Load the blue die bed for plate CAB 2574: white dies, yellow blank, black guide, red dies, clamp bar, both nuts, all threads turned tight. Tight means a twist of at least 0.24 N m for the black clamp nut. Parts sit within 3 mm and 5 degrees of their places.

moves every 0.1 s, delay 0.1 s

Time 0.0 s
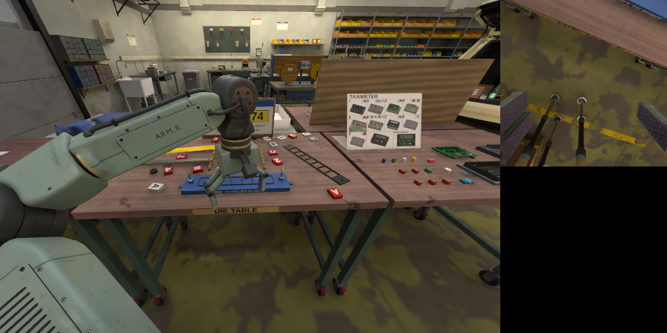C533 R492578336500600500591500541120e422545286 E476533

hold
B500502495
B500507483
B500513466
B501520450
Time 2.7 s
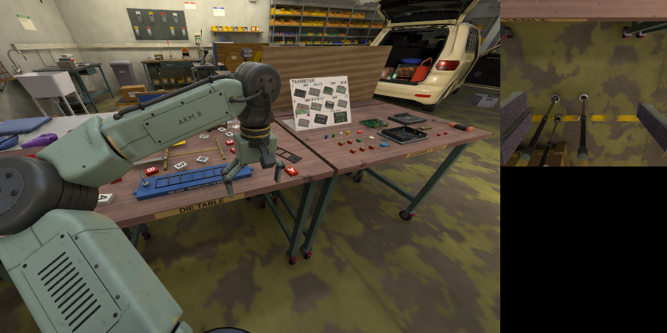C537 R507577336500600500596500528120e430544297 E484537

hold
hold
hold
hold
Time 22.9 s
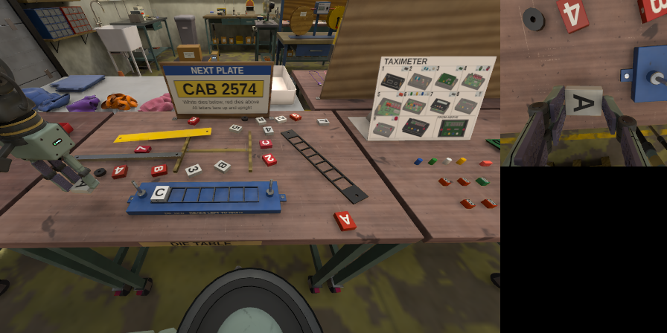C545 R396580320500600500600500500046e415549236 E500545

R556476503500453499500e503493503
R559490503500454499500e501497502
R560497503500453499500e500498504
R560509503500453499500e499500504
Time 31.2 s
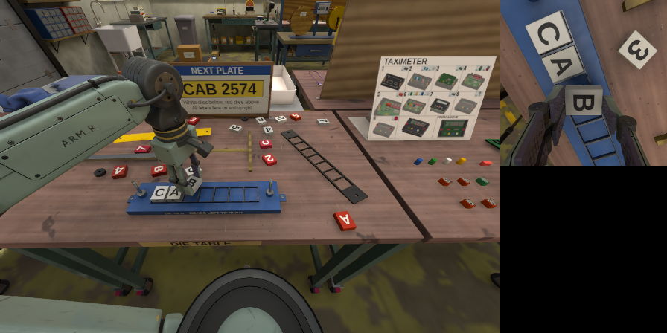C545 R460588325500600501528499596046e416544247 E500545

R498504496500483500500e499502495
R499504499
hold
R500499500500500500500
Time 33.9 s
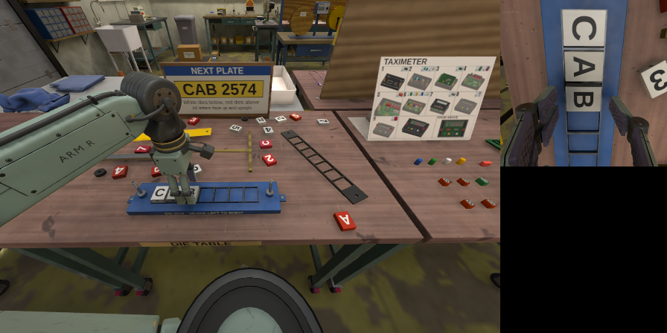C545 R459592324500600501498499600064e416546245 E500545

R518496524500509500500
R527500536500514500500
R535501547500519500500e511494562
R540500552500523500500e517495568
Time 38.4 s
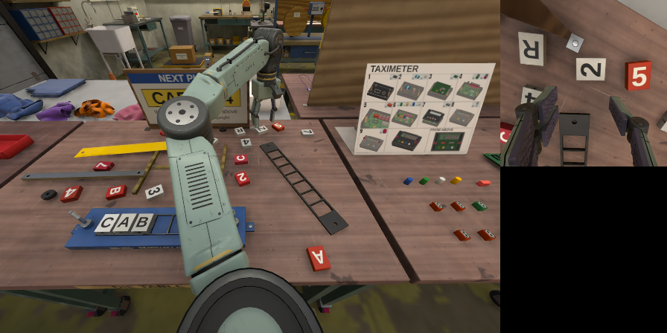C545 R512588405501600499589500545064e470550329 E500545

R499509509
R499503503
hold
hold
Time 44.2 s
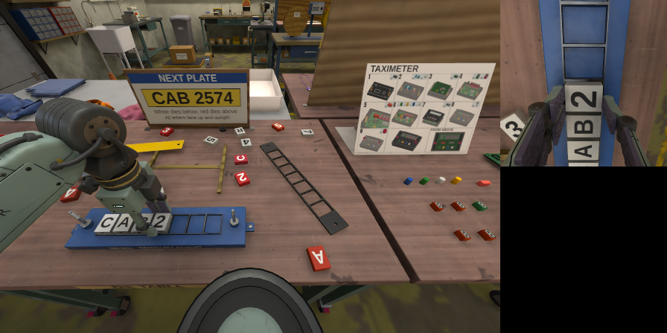C545 R444594301500600500502500400046e419555217 E500545

hold
R500500500500500500510
hold
hold
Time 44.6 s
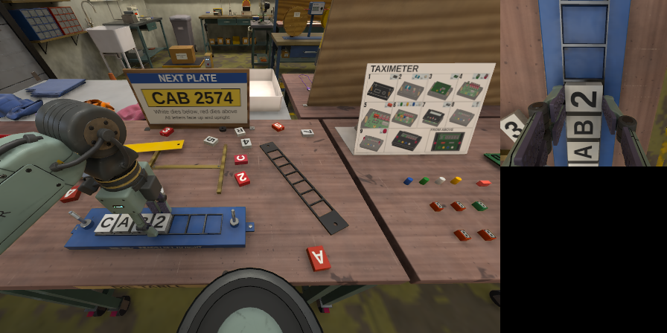C545 R444595301500600500502500400047e419555217 E500545

hold
hold
hold
R500497500500500500508
R500491500e502493499
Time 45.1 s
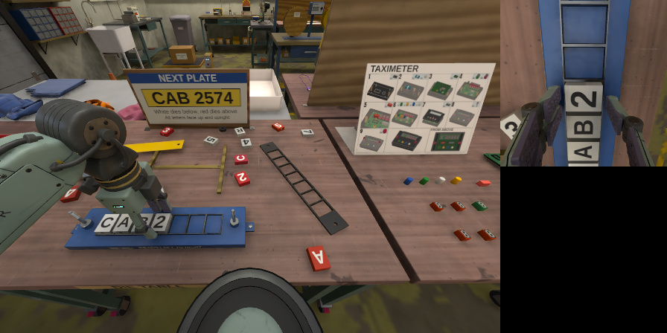C545 R444594301500600500502500400056e419555217 E500545

R501487502
R501488506500499500500
R503493517500496500500
R505497531500492500500e497483529
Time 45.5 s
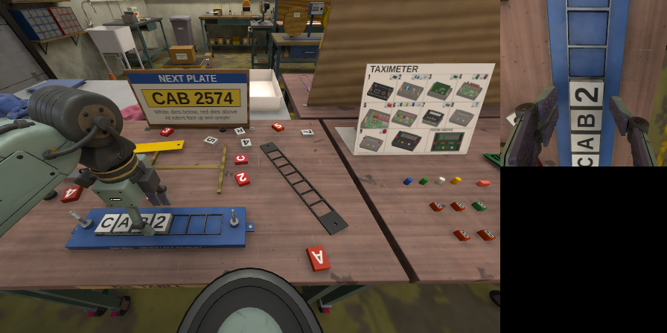C545 R444590303500600500503500400064e419552219 E500545

R508499546500487500500e497477544
R511500558501481501500e493487560
R512500566501477501500e495491569
R513500569501474500500e497500573
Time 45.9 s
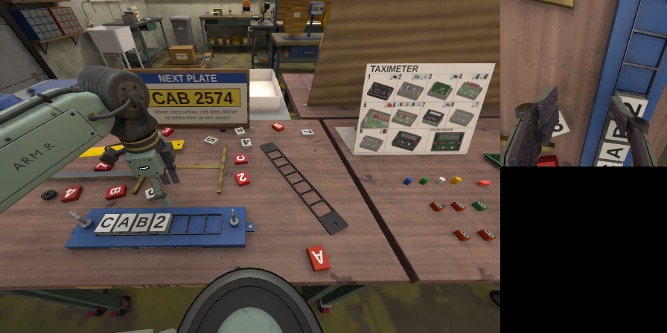C545 R448590323500600500524500403064e417545236 E500545

R512500568501473500500e504498570
R513501570501472500500e511495568
R512500569501472501500e517494565
R513499570501472501500e519504567
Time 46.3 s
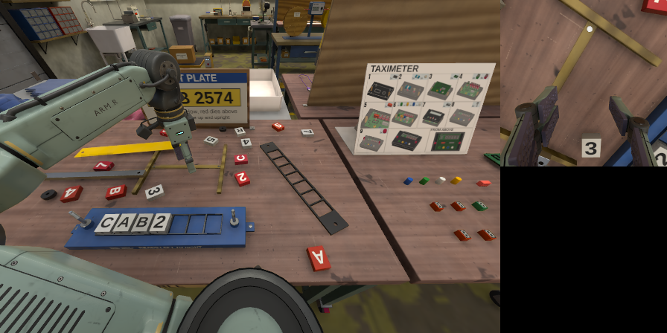C545 R453590350500600499558499418064e418543264 E500545

R513500569501474501500
R512502568501476501500
R511501562502479501500e531501552
R509501551502484501500e529501542
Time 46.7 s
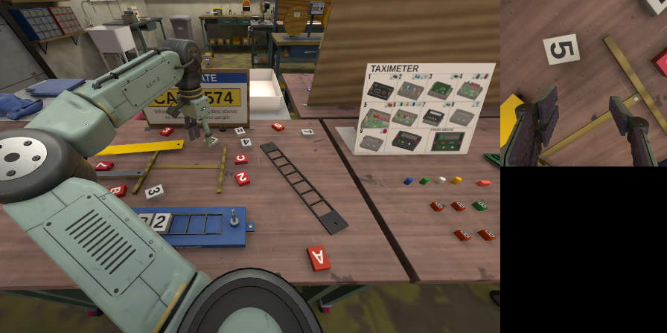C545 R458590377500600498582499443064e428545291 E500545

R506502537502490501500e522502529
R503506521501495500500
R501507510
R500504503501499500500
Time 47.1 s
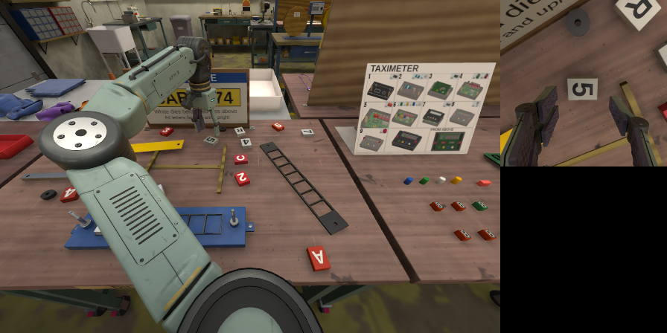C545 R460591390500600499589500454064e437546305 E500545

hold
hold
hold
R500507500
R500512500
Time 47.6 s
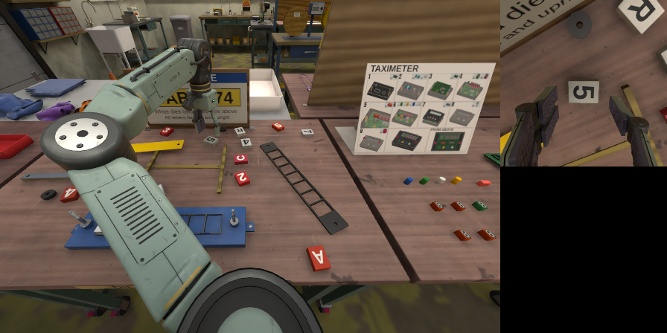C545 R460592391500600500589500455064e437546305 E500545

R499516500
R499515500
R500513500
R500510500500501500471
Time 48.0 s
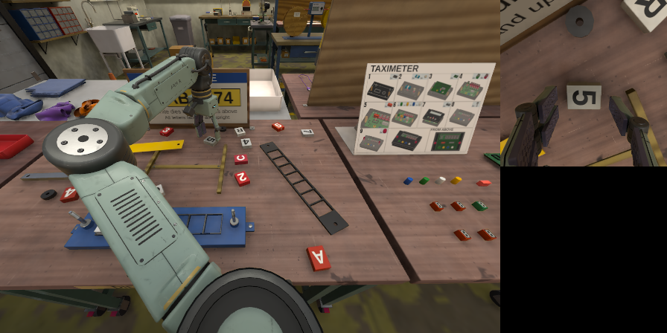C545 R460597391499600500589500454064e436549305 E500545

R500506500
R500502500500500500500
hold
hold
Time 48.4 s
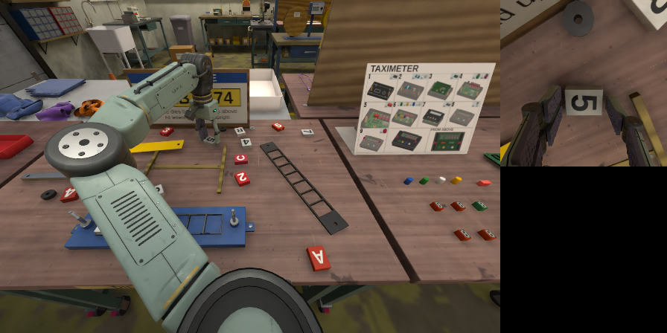C545 R460600391500600500589500454051e435551305 E500545

R500500500
hold
hold
hold
R500494500
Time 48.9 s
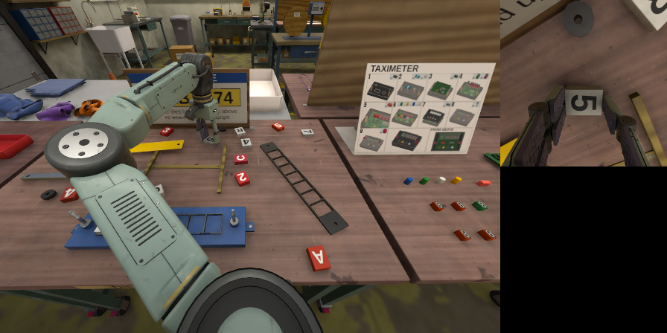C545 R460600391500600500589500454046e435551305 E500545

R500486499e503491499
R500475496500497500500e504484496
R500468491500492500500
R499474478500483500500
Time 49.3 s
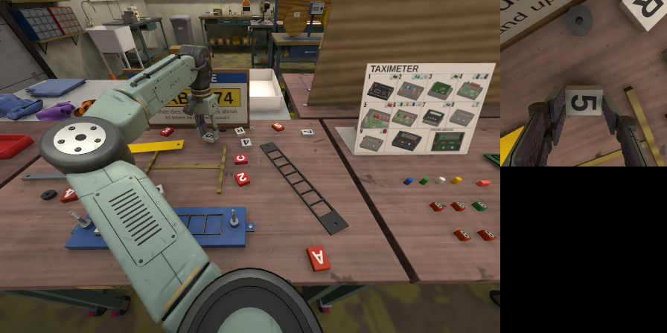C545 R460594390500600500590500457046e436548305 E500545

R498486463500473500500
R497496447500464500500e472494456
R497499438500460500500e470498449
R496500432499457499500e470504445
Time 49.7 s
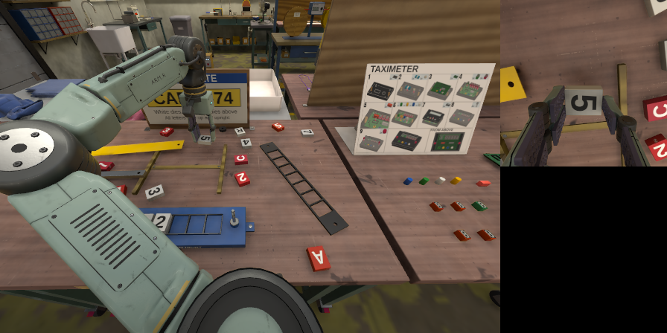C545 R459588374499600500600501495046e430543293 E500545

R496500429499456499500
R497500430499457499500e479504441
R497500429499456500500e484502438
R497500431499457499500e486510440
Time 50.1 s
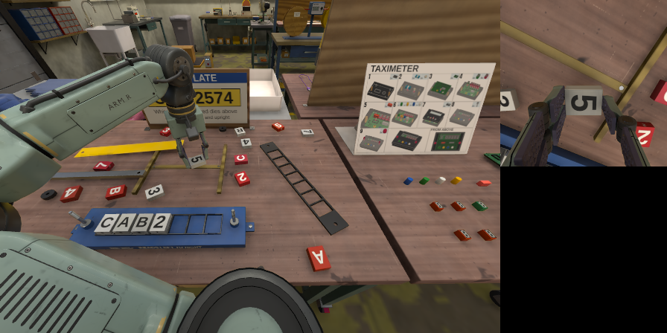C545 R458588345499600501585500553046e420543269 E500545

R496500431499457499500e492508437
R496500431499457499500e500502431
R496499433499457499500e510494427
R498499443499462499500e511499438
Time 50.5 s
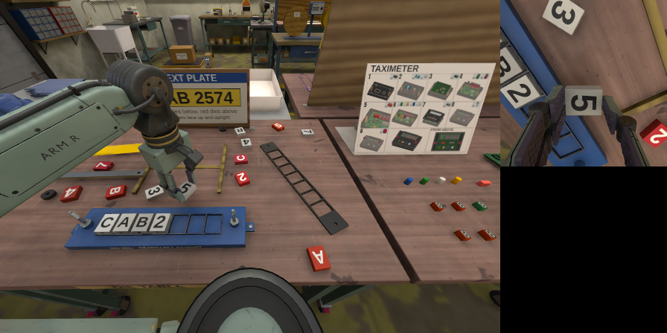C545 R457588318500600501540500592046e416545242 E500545

R498500454499467499500e508508453
R499503471499478499500e503512473
R499505485499488500500
R500504495499495500500
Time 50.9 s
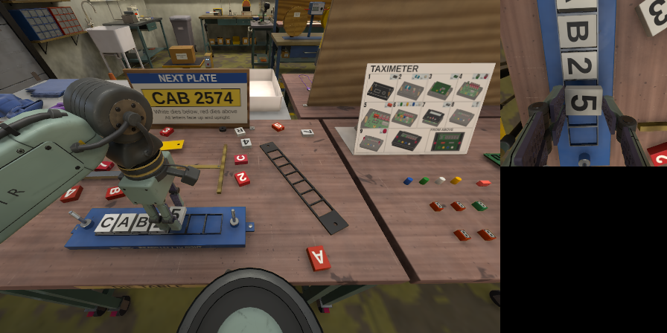C545 R456589302500600500501500600046e420547222 E500545

hold
hold
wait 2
R500503500
R500506501
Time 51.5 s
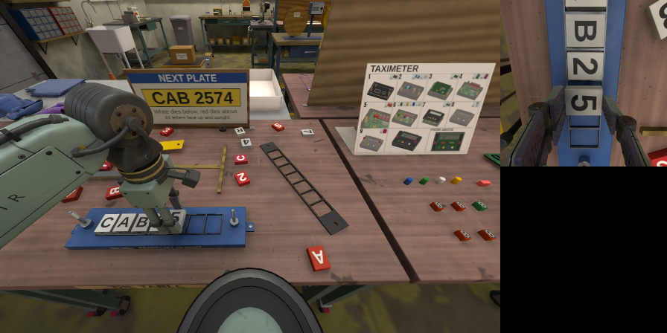C545 R456590301500600499498501600046e420547221 E500545

R500508501
R500507501500501500500
R500506500
R500506500
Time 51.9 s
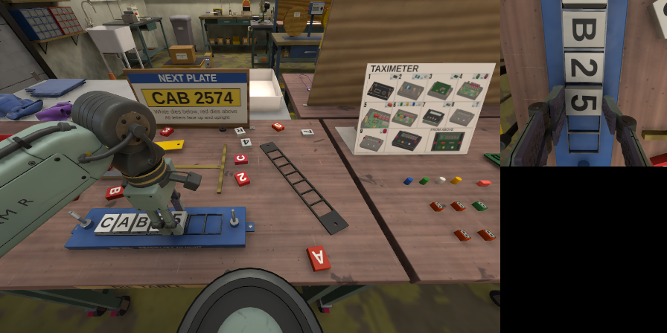C545 R456593301500600499499501600046e419549221 E500545

R500505500
R500503500
hold
hold
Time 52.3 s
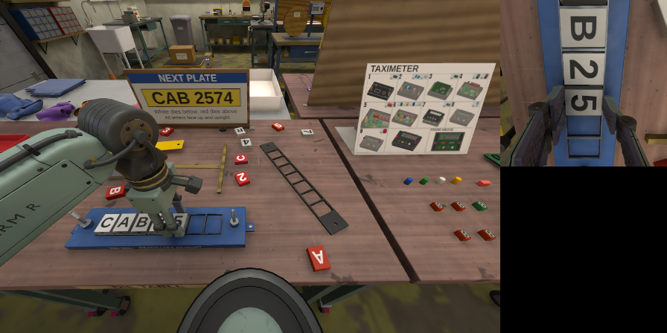C545 R456595301501600499499501600046e419550221 E500545

R500501500500500500510
hold
hold
hold
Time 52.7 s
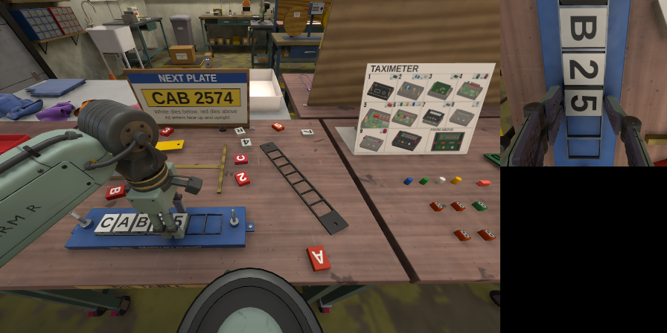C545 R456595301501600500499500600055e419550221 E500545

R500496500500500500508
R500490500
R501487502
R504489504500501500500
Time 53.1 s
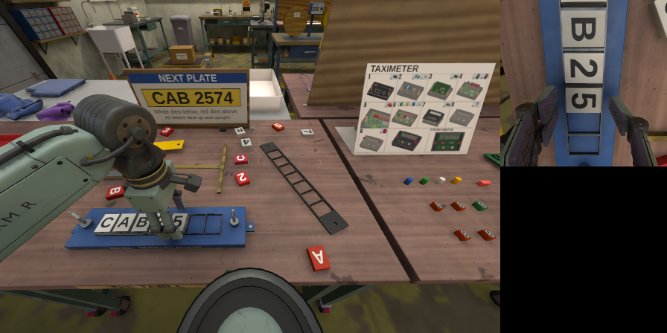C545 R456592301501600500499500600064e419549221 E500545

R512493511500503500500
R522497521500505500500
R532499533500509500500e492491555
R540500542500513500500e492495572
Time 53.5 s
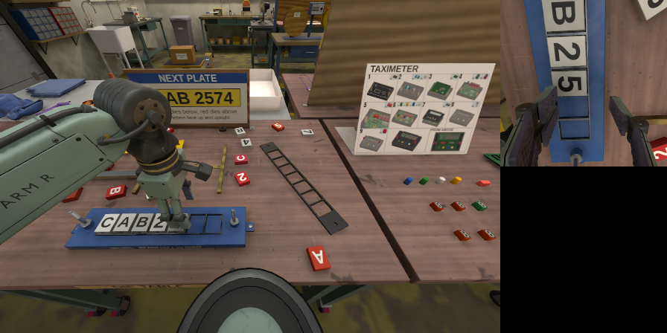C545 R462590308500600499505500600064e419545228 E500545

R546500546500516500500
R548500548501519500500
R550500549501522500500e511505585
R549500550501524500500e516511584
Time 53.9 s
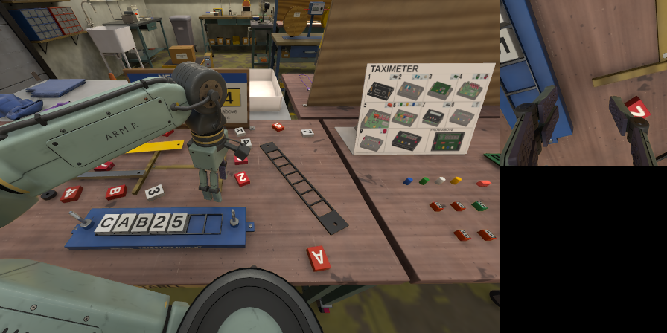C545 R481590326500600499528501596064e418542258 E500545

R549501550501524499500e525507576
R550500550501524499500
R550500549501524500500
R549500550501524500500
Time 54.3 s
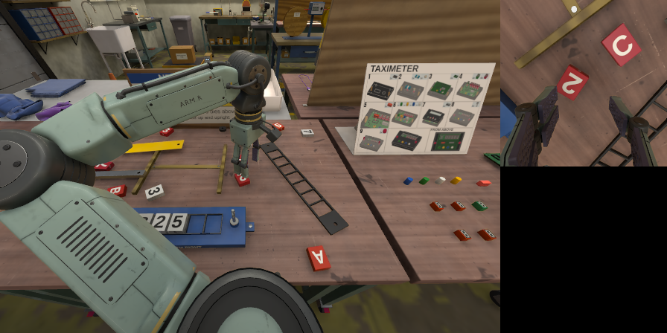C545 R501590346500600499558501581064e428544290 E500545

R549500550501524499500
R548500549501523499500e546505547
R549500550502524499500e551505544
R549500550502524500500e554506539
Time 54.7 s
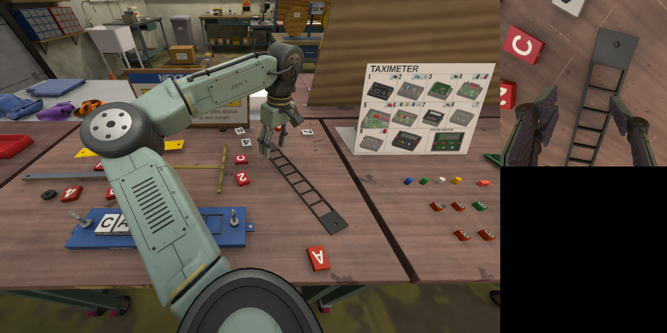C545 R521590366500600498582501558064e446546313 E500545

R548501550502523500500e558508535
R549500550501523500500e563508531
R547501549501521499500e566504524
R547500549501518499500e572503519
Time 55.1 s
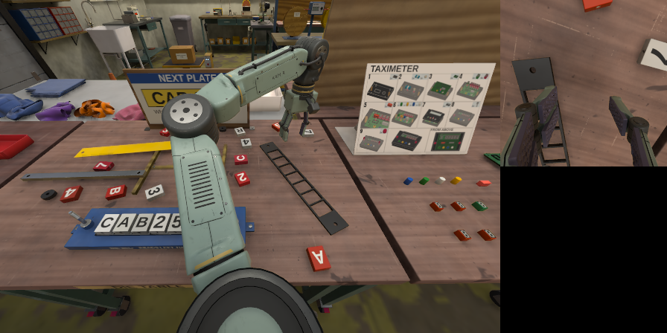C545 R541590386500600499596501529064e470549328 E500545

R542500545502514499500e571505513
R536500538502511500500
R523503526502506500500
R512505516502503500500
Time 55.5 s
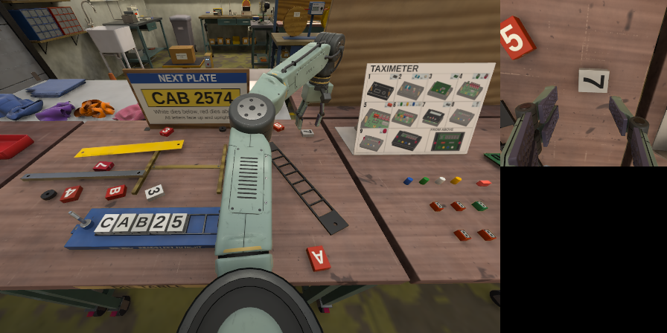C545 R557590403500600499599500510064e500551334 E500545

R504507508
hold
hold
hold
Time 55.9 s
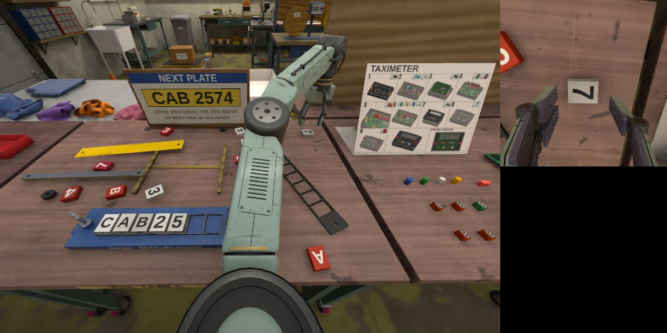C545 R559592405500600500600500509064e508553335 E500545

hold
R500506501
R500511500500501500500
R500515500
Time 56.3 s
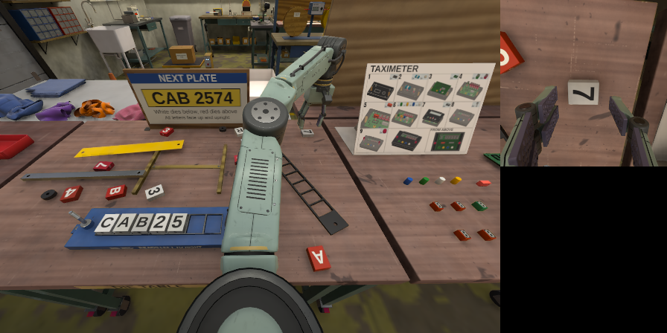C545 R559593406500600500600500509064e507553335 E500545

R500513500
R500512500
R499510500500500500471
R500506500
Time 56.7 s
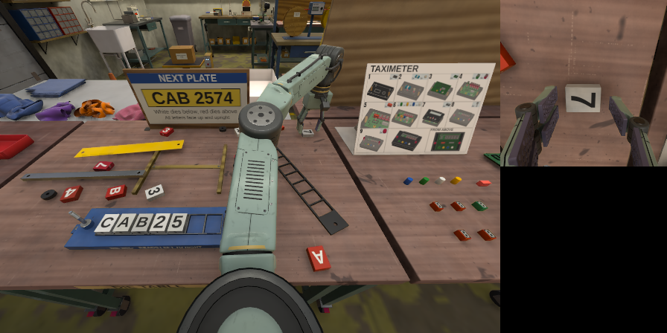C545 R559599405500600500600500508064e505556336 E500545

R500502500
hold
hold
hold
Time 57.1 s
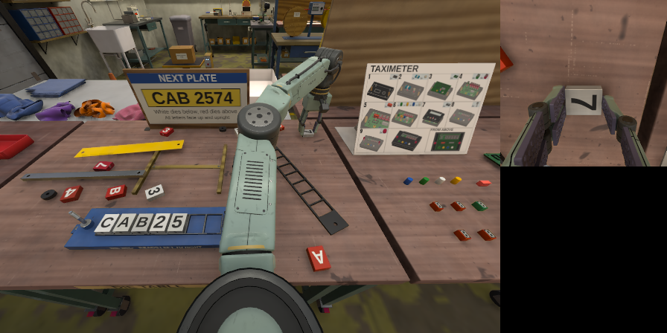C545 R559600405500600500600500508046e504557336 E500545

R500494500
R500486500
R497474497500499500500
R493467491500498500500e494481494
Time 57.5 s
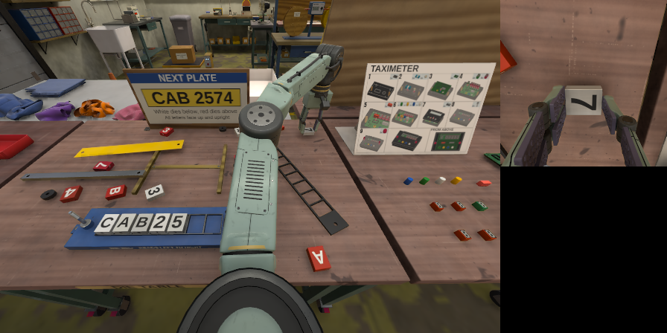C545 R559596405500600500600500508046e505556336 E500545

R482475481500495500500e468481495
R472487470500492500500e444486494
R461497458499487500500e427490489
R455499450499482499500e423490482
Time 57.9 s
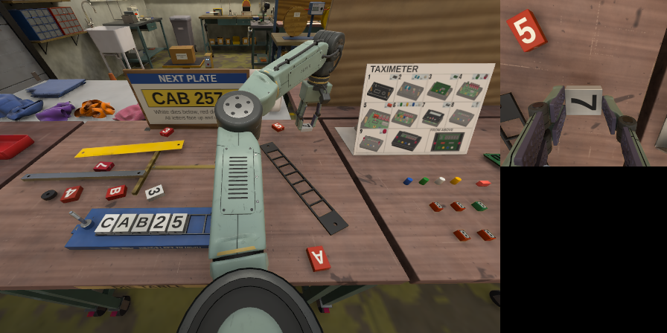C545 R551588396500600501599500516046e494549333 E500545

R451499446499478499500e425489474
R450500445499475500500e431489468
R450500444498474500500e437489463
R452500445498474500500e443489459
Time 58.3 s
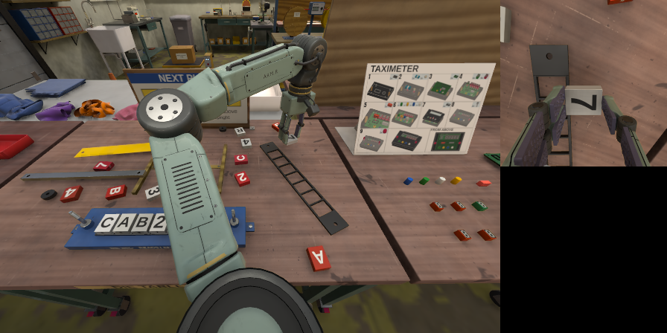C545 R532588375500600502589499546046e463544324 E500545

R451499445498474500500e445501460
R451500445498474500500e447509458
R451500446499474500500e451506452
R451499446499474500500e455500443
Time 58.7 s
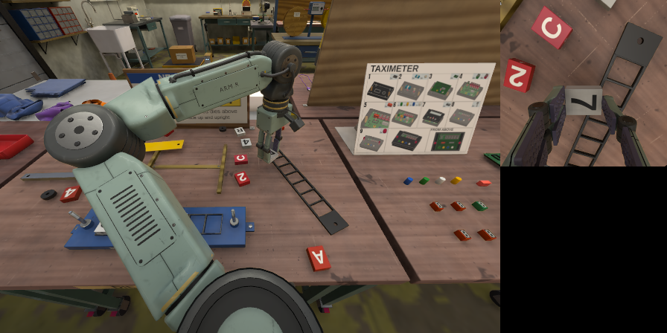C545 R512588353500600501567499574046e440544307 E500545

R452499446499474500500e460499438
R452500446499474500500e464501432
R452500446499475500500e469504428
R452499446499475500500e475505422
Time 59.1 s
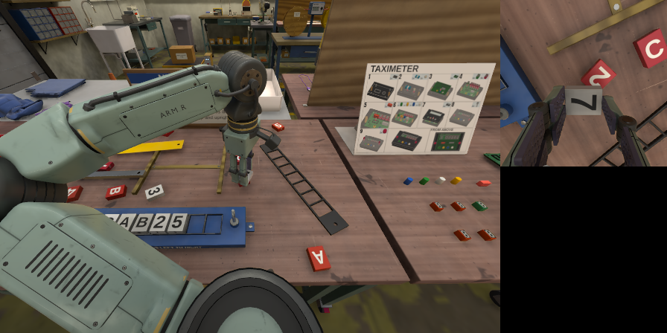C545 R493588331500600502536498593046e423544281 E500545

R452499447499477500500e483505417
R453499449499480500500e489511417
R459499454499485500500e494517428
R467500463499489500500e499517444
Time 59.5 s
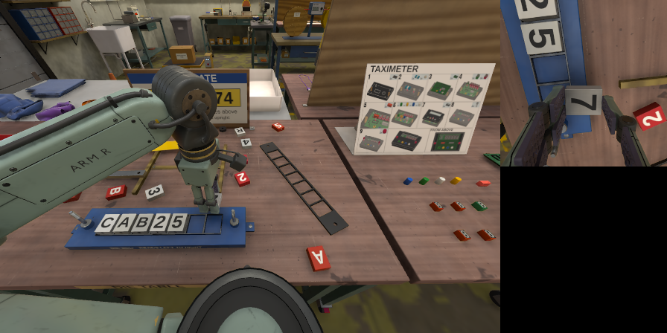C545 R474588310500600501507499600046e415547248 E500545

R480502478499494500500e502508464
R488505488499497500500e504501476
R496504496
hold
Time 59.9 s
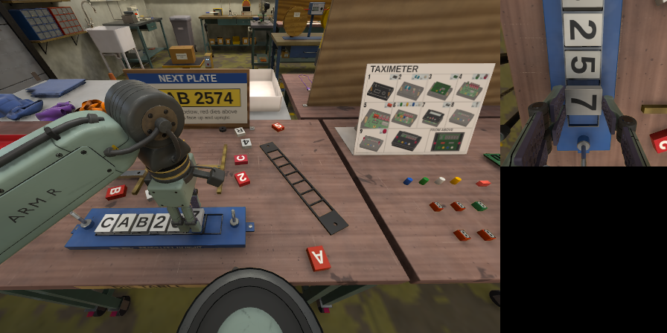C545 R467589301500600500499500600046e415552231 E500545

R500499500
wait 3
R500502500500499500500
R500505501
R499507501
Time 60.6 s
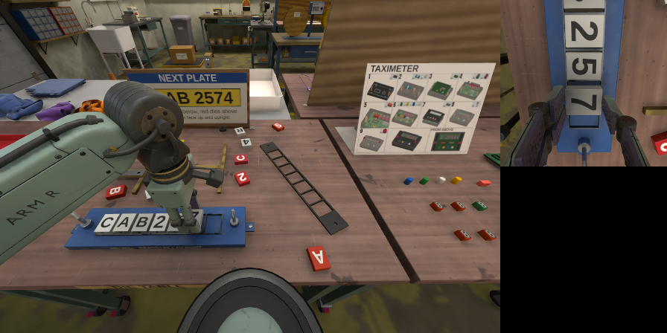C545 R466590301500600500499500600046e416552230 E500545

R499507501
R500507500
R501506500
R500504500
